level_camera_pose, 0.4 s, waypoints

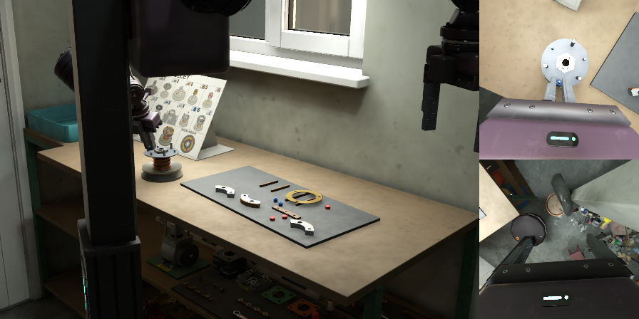R 315 239 857, 0 100 0, 33 0 -94, 110. L -280 551 1821, 17 92 36, 91 0 -42, 11. Base. Camera 1466, 0 31 95, 100 0 0
R579560464500600500533500406110 L430638705517592536591500458011 B500500500

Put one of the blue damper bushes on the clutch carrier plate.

L431640705517592536591500458000
